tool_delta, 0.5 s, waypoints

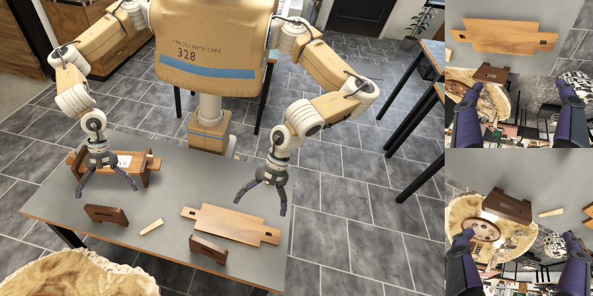R -333 705 443, 4 90 -43, 97 6 23, 126, tips 0 -85 140, 0 84 141. L 148 671 388, -19 92 -34, 97 13 -19, 126, tips 0 74 146, 0 -73 147. Base. Camera 872, 4 73 68, 100 -5 0

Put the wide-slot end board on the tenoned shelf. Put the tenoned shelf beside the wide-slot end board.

R499471532510503540500t500500500i500500500 L536468567488522407500t500502500i500500500 B501500501
